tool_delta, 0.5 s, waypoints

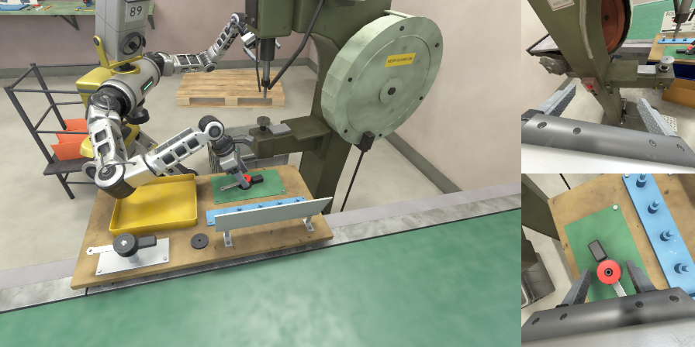R -28 586 664, 45 89 3, 9 -1 -100, 64. L 46 364 1240, 64 48 -60, -76 42 -49, 110. Base. Camera 1426, 3 65 76, 100 -4 0

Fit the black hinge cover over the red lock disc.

R490549469494499516500 L500500500500500500500 B500500500
